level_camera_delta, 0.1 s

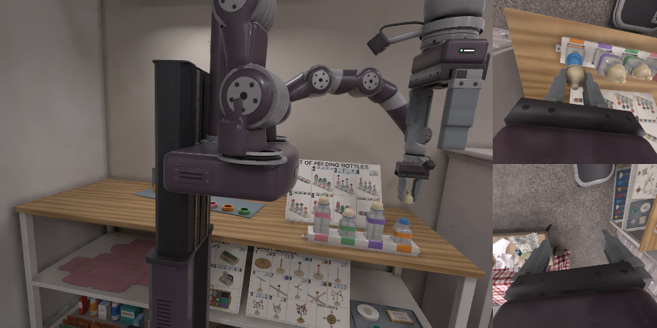R 270 15 388, 0 100 0, 17 0 99, 94. L 592 252 922, -1 100 0, -98 -1 22, 34. Base. Camera 455, 1 17 98, 100 -5 0

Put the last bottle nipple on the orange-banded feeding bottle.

R500500500500500500500 L500528498500500499496 B500500500
